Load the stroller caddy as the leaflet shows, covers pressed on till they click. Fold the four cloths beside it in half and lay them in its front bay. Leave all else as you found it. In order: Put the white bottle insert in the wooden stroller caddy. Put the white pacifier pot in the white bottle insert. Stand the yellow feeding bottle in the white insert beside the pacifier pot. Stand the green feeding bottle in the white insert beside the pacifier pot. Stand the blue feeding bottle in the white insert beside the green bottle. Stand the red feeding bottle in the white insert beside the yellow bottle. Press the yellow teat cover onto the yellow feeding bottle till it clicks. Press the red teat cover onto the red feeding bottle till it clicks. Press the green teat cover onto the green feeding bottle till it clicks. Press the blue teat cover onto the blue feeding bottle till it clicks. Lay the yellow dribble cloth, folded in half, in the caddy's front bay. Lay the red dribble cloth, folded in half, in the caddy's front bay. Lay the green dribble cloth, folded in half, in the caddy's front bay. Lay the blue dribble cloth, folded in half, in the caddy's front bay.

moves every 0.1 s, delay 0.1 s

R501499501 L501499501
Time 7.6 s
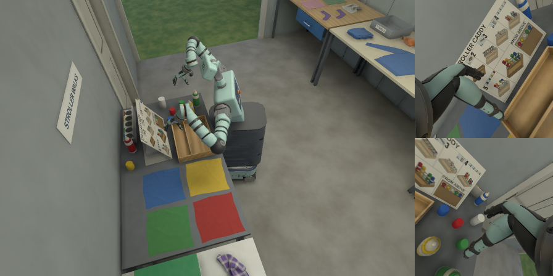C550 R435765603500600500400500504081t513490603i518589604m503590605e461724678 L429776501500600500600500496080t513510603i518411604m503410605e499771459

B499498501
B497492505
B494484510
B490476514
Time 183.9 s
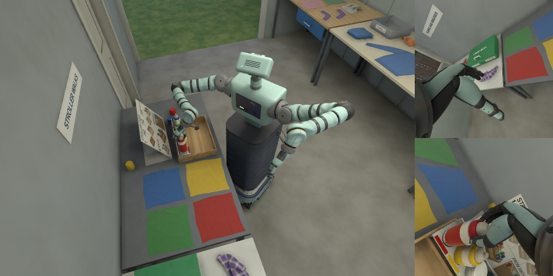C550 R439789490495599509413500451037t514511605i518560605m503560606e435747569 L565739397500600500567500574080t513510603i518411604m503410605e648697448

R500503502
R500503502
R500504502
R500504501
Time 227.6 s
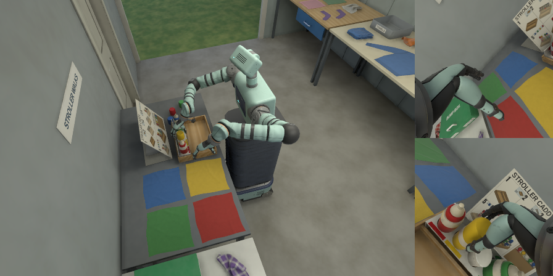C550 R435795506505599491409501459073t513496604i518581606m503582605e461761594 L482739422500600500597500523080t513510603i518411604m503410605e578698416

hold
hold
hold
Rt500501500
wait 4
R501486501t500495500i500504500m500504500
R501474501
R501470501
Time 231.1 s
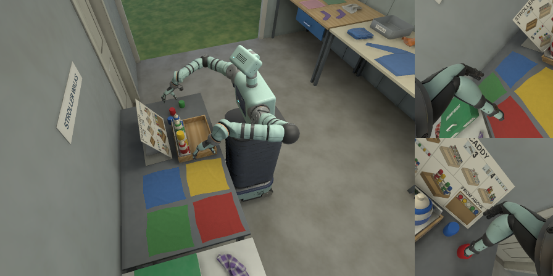C550 R411788586501600499403500475081t513492604i518586605m504586605e483748648 L482739422500600500597500523080t513510603i518411604m503410605e578698416

R491516526
R491517527
R492518525
R495522517
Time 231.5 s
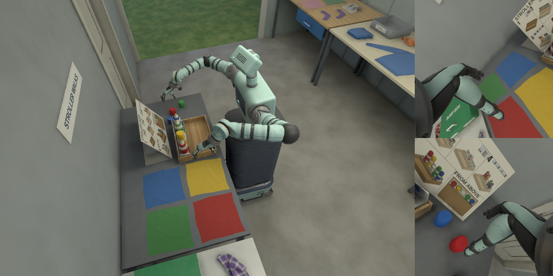C550 R408795597501600499403500475081t513492604i518586605m504586605e486749651 L482739422500600500597500523080t513510603i518411604m503410605e578698416

R498526509
R500528506
R500527505
R500516503
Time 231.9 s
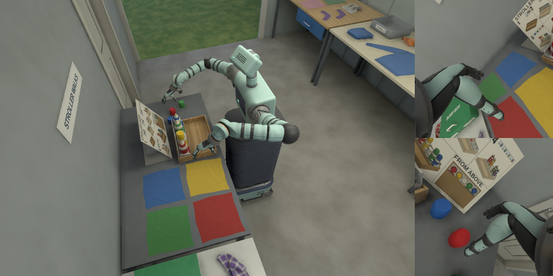C550 R406808601500600499403500475081t513492604i518586605m504586605e488756651 L482739422500600500597500523080t513510603i518411604m503410605e578698416

hold
R502499500
hold
hold
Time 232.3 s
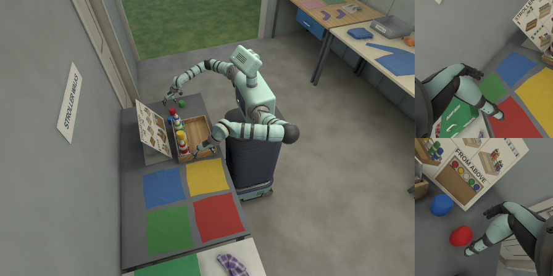C550 R406810602500600499403500475081t513492604i518586605m504586605e489757651 L482739422500600500597500523080t513510603i518411604m503410605e578698416

hold
R501498499
hold
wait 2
R501508500
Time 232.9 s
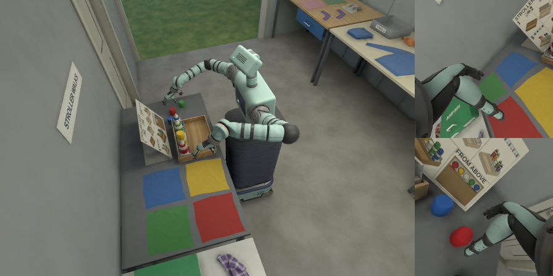C550 R406810601500600499403500475081t513492604i518586605m504586605e488757651 L482739422500600500597500523080t513510603i518411604m503410605e578698416

R501517500501500500500
R501519500
R501519500
R501519500
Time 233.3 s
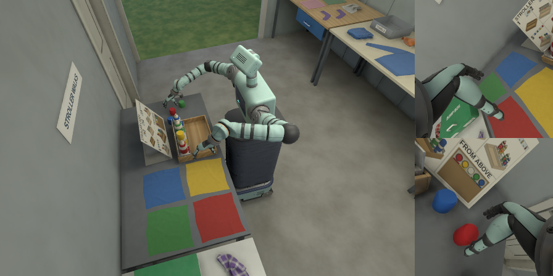C550 R406819601500600500403500475081t513492604i518586605m504586605e488761649 L482739422500600500597500523080t513510603i518411604m503410605e578698416

R501520500
R501519500
R502518500501500501500
R502510500
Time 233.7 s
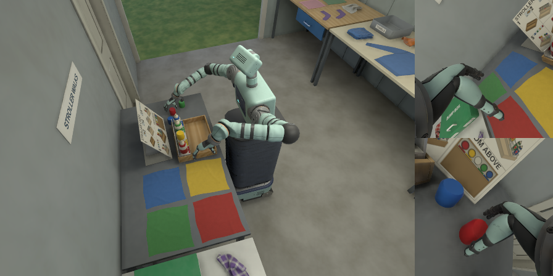C550 R407828601500600501403500475081t513492604i518586605m504586605e489767647 L482739422500600500597500523080t513510603i518411604m503410605e578698416

R501502500
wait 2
Rt500504500i500498500m500497500
Rt500507500i500496500m500495500
Rt500506500i500496500m500495500
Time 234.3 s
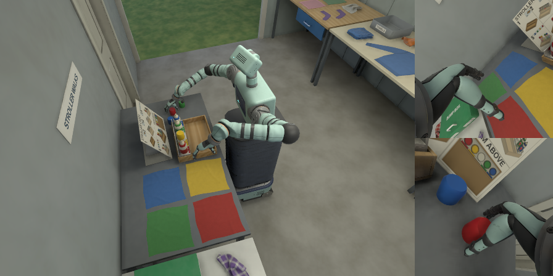C550 R407829601500600501403500475080t513493604i518585605m504585605e489767647 L482739422500600500597500523080t513510603i518411604m503410605e578698416

Rt500505500i500496500m500495500
Rt500506500i500495500m500495500
Rt500506500m500495500
Rt500506500i500496500m500495500
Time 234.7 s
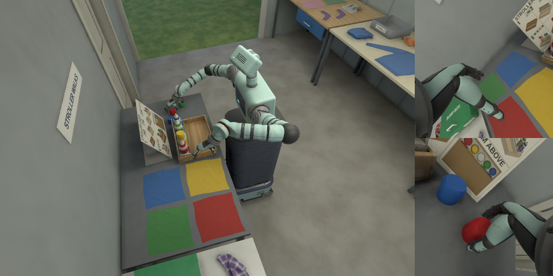C550 R407829601500600501403500475064t513502604i518579605m504578605e489767647 L482739422500600500597500523080t513510603i518411604m503410605e578698416

Rt500506500i500496500m500495500
Rt500506500i500496500m500495500
Rt500505500i500496500m500495500
Rt500505500i500496500m500495500
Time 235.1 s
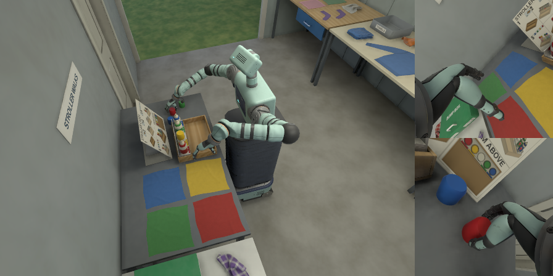C550 R407829601500600501403500475052t513509604i517574605m504572605e489767647 L482739422500600500597500523080t513510603i518411604m503410605e578698416

Rt500505500i500496500m500495500
Rt500499500i500495500m499500500
Ri500495500
Rt499500500i501500500m500499500
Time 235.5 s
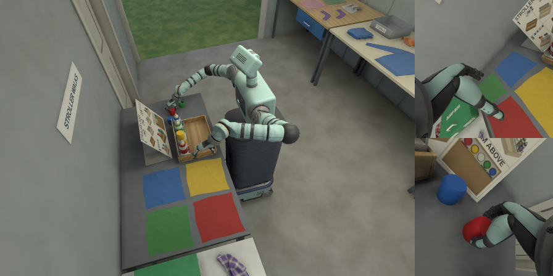C550 R407829601500600501403500475048t513509604i517569605m503570605e489767647 L482739422500600500597500523080t513510603i518411604m503410605e578698416

Rt500515498i500494499m500495499
Rt502528494i500486498m501491498
Rt503535490i499479496m500488497
Rt503532491i499479496
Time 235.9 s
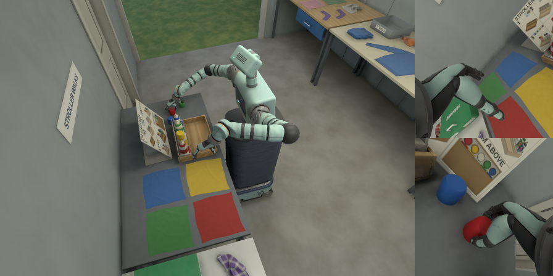C550 R407829601500600501403500475042t513514604i518568605m503569605e489767647 L482739422500600500597500523080t513510603i518411604m503410605e578698416

Rt503532490i499477495m500485497
Ri499477495
Rt503529492i499480496m501487498
Rt502523494i499485497m501491498
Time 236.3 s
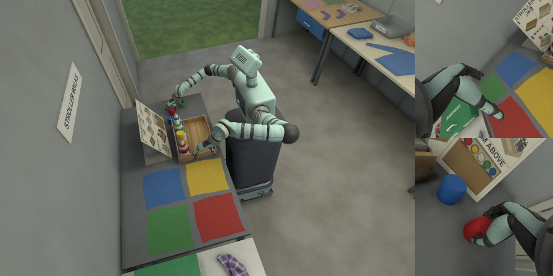C550 R407829601500600501403500475040t513514604i518567605m503567605e489767647 L482739422500600500597500523080t513510603i518411604m503410605e578698416

hold
hold
hold
R501486500
R501474500
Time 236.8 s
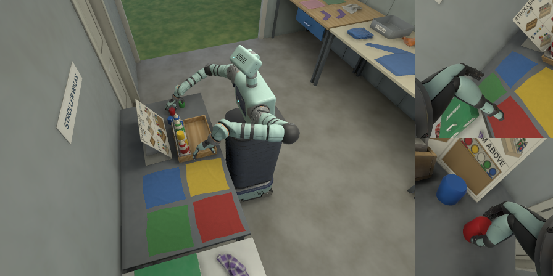C550 R407828601500600501403500475041t513513604i518567605m503567605e489767647 L482739422500600500597500523080t513510603i518411604m503410605e578698416

R501471500
R501470500
R503467496
R505465492
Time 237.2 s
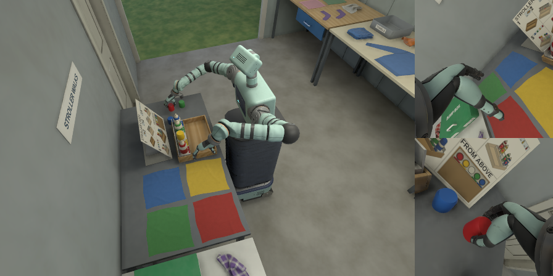C550 R407815601500600501403500475041t513513604i518567605m503567605e489761649 L482739422500600500597500523080t513510603i518411604m503410605e578698416

R506464490t502526493i500484497
R507464490t503529492i500482497m500489498
R507463490t503532490i499480496m500488497
R507464489t503534489i499479495m501487497
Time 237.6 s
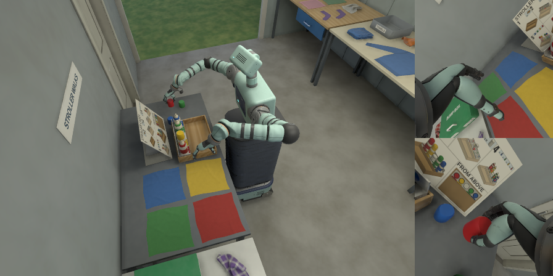C550 R409798596499600501403500475040t513514604i518567605m503567605e487751651 L482739422500600500597500523080t513510603i518411604m503410605e578698416

R508470483
R510474476t503526493i499483497m501490498
R512476472t502524495i499485498m500491498
R512477472t503527493i499483497m500490498
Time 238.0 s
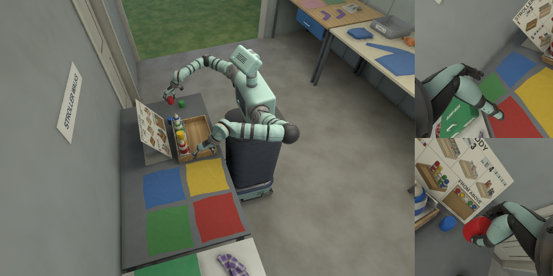C550 R413786586500600501403500476040t513514604i518567605m503567605e483747649 L482739422500600500597500523080t513510603i518411604m503410605e578698416

R512477473t503530491i499481496m500489497
R512477473t503534489i499478495m501487497
R512484472
R511492472
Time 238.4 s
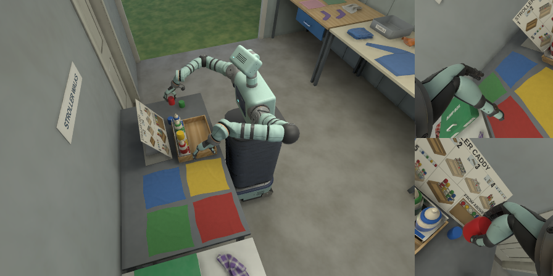C550 R418777573500600501403500475040t514514604i517566605m503567605e477745643 L482739422500600500597500523080t513510603i518411604m503410605e578698416

R510496472
R510496472
R510496473
R511496472
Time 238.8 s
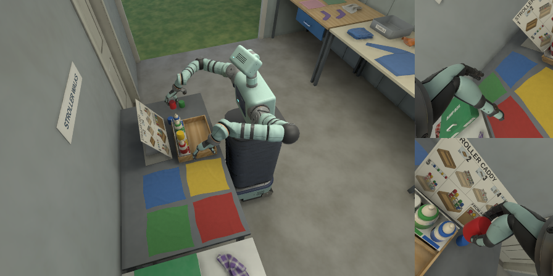C550 R421776560500600501403500476040t514514604i517566605m503567605e471745635 L482739422500600500597500523080t513510603i518411604m503410605e578698416

R511496468
R511498465499499500500
R511499463499498500500
R511498463
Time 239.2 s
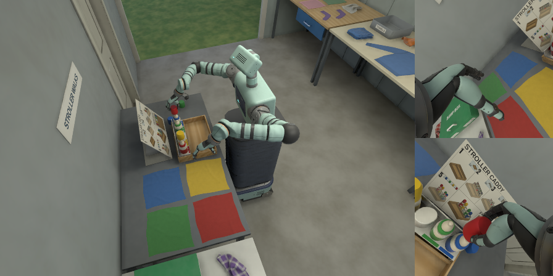C550 R425776547500600501403500475040t514514604i517566605m503567605e466746626 L482739422500600500597500523080t513510603i518411604m503410605e578698416

R511498463500498500500
R511499464
R512499464499498500500
R511499464
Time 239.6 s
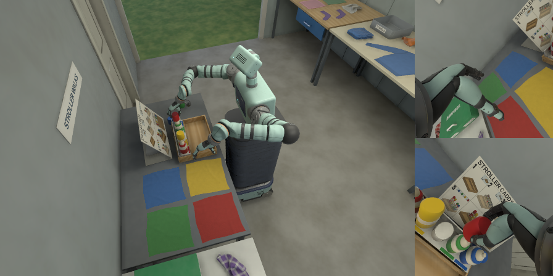C550 R430776528500600501404501472040t514514604i517566605m503567605e459745608 L482739422500600500597500523080t513510603i518411604m503410605e578698416

R511499464500498501500
R511498464e498503464
R512498464499498500500
R512499464
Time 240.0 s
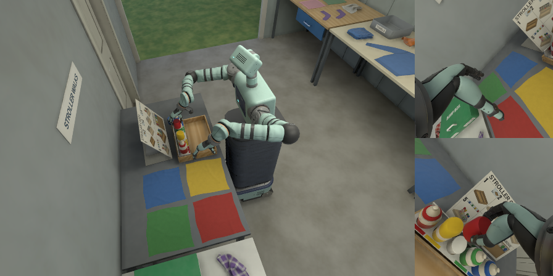C550 R434776510500600501405501469040t514514604i517566605m503567605e457745591 L482739422500600500597500523080t513510603i518411604m503410605e578697416

R511499464499499500500
R510500465499498501500
R510504467
R510509471
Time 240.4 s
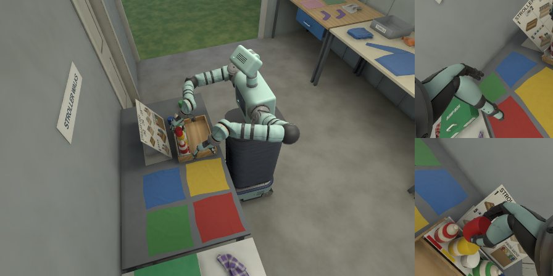C550 R438777494500600501405500468040t514514604i517566605m503567605e459745576 L482739422500600500597500523080t513510603i518411604m503410605e578697416

R506509484
R502508496
R501508501t502530491i500481496m500489497
R501507502t501524494i500485497m500491498
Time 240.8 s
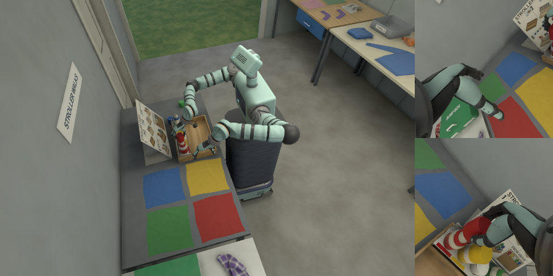C550 R439782489500600500405500468040t514514604i518566605m503567605e460747572 L482739422500600500597500523080t513510603i518411604m503410605e578697416

R501503502500500500500
hold
hold
hold
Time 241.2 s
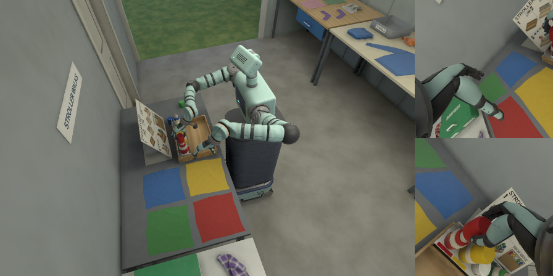C550 R439783489500600500405500468041t513513604i518566605m503567605e460748572 L482739422500600500597500523080t513510603i518411604m503410605e578697416

hold
hold
R501499503
R501499503
hold
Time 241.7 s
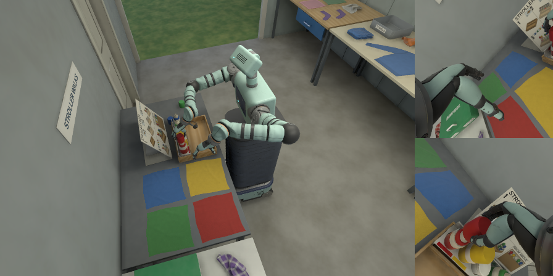C550 R439783490500600500405500468041t513513604i518566605m503567605e460748572 L482739422500600500597500523080t513510603i518411604m503410605e578697416

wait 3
R501499501
R501500501501500500500
hold
R502501501
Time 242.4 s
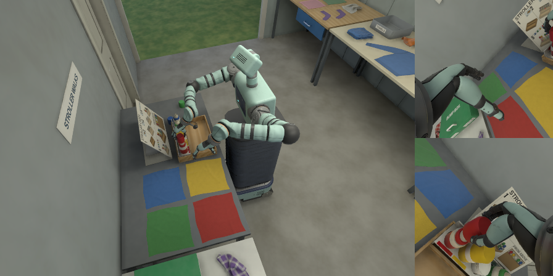C550 R439784490500600501405500468041t513513604i518566605m503567605e460748572 L482739422500600500597500523080t513510603i518411604m503410605e578697416

R502503501
R501504502
R500504502
R500504501
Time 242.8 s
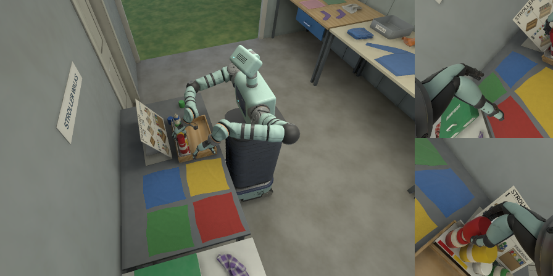C550 R439786490500600501405500468041t513513605i518567605m503567605e461749572 L482739422500600500597500523080t513510603i518411604m503410605e578697416

R501504501
R501504501
R501504501
R501504502
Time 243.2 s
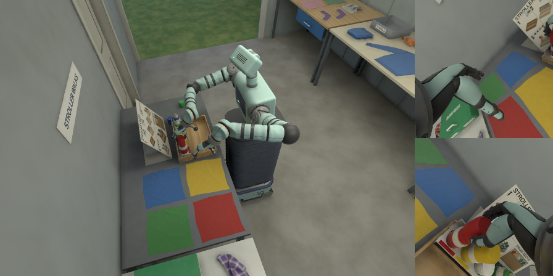C550 R439788489500600501405500467042t513512605i518567605m503567605e461751572 L482739422500600500597500523080t513510603i518411604m503410605e578697416

R501504502
R501504502
R501504501
R501504501
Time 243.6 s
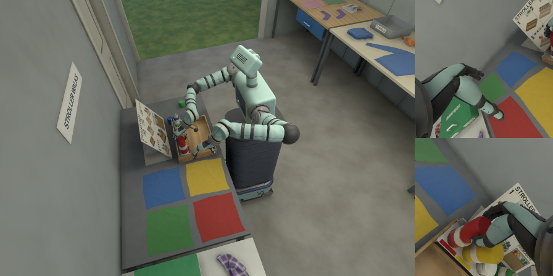C550 R439791490500600501405500468043t513512605i518567605m503568605e461752572 L482739422500600500597500523080t513510603i518411604m503410605e578697416

R501504501
R501504501
R500504502
R500504502
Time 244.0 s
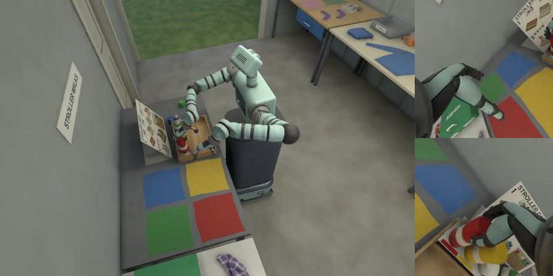C550 R439794490500600501405500468043t513512605i518567605m503568605e461754572 L482739422500600500597500523080t513510603i518411604m503410605e578697416

R501504501
R501504501
R501504501
R501498501t502529492i498483496m501489497
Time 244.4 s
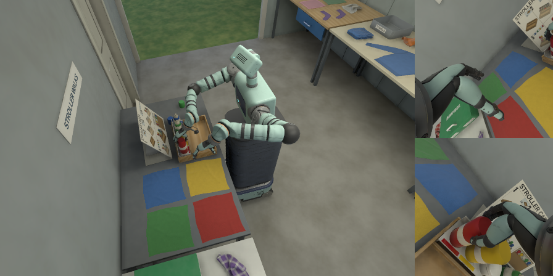C550 R440795490500600501405500468043t513512604i518567605m503567605e462755572 L482739422500600500597500523080t513510603i518411604m503410605e578697416

hold
hold
Ri499483497
hold
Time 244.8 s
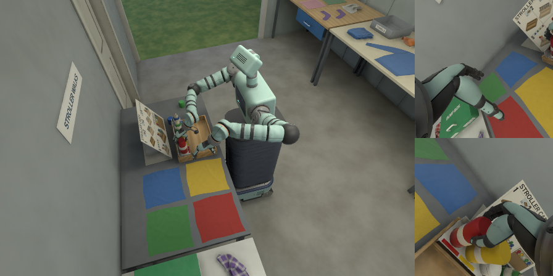C550 R439795490500600501405501468043t513512604i517567605m503567605e462755572 L482739422500600500597500523080t513510603i518411604m503410605e578697416

hold
R500499501t502526494i500485498m501490498
R500501501
R501503501t502527493i499484497
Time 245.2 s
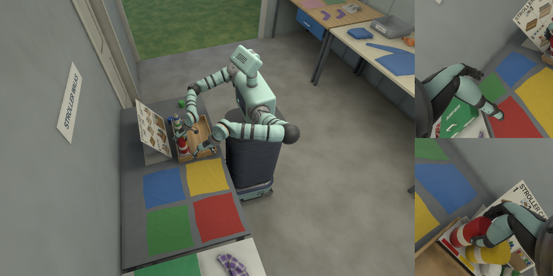C550 R439795490500600501405500468043t513512604i517567605m503568605e462755572 L482739422500600500597500523080t513510603i518411604m503410605e578697416

R501503501t502531491i499481496m501488497
R500504501t503534490i499479496m501487497
Rt503535489i499478495
hold
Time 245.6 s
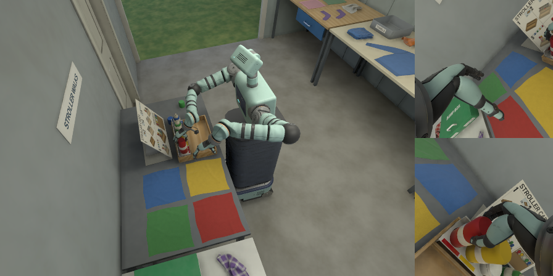C550 R439795490500600501405500468042t513512604i517567605m503567605e462755572 L482739422500600500597500523080t513510603i518411604m503410605e578698416

hold
R500498501
hold
R501496501
R502494502t502532490i500481496m501488497
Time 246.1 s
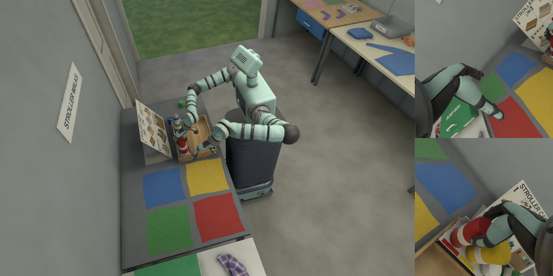C550 R439795490500600502405501468042t513512604i517567605m503567605e462755572 L482739422500600500597500523080t513510603i518411604m503410605e578698416

Rt503535489i500479496m501487497
hold
R501497501i499478495
hold
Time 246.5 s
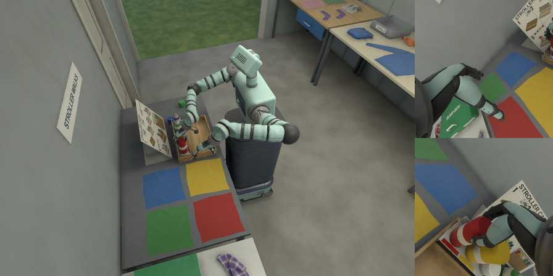C550 R439794490500600501405500468042t513512604i518567605m503568605e462754572 L482739422500600500597500523080t513510603i518411604m503410605e578697416

hold
hold
R501499502
R501501502
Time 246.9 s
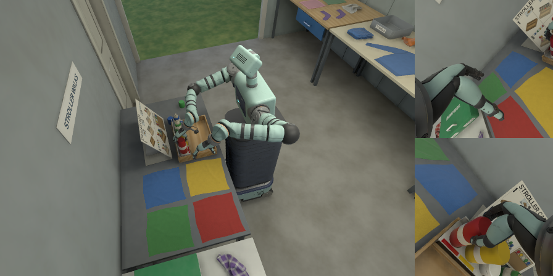C550 R439795490500600501405500468042t513512604i517567605m503568605e462755572 L482739422500600500597500523080t513510603i518411604m503410605e578697416

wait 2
Rt502532491i499480496m501487497
Rt503533490
Rt501523495i499486498m501491498
Rt500508499i500495499m500497499
Rt500499500i500501500m500501500
Rt500499500i500501500m500501500
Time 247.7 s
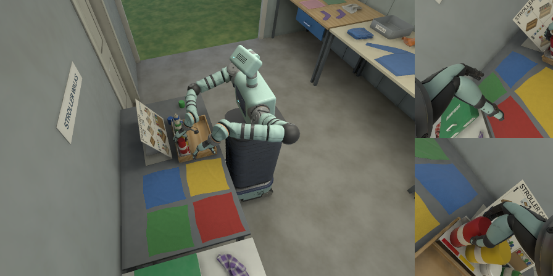C550 R439795490500600501405500468044t513511605i517568605m503568605e462755572 L482739422500600500597500523080t513510603i518411604m503410605e578697416

Rt500499500i500502500m500502500
Rt500499500i500502500m500502500
Rt500494500i500506500m500506500
Rt500488499i500510500m500510500
Rt500487500i500513500m501513500
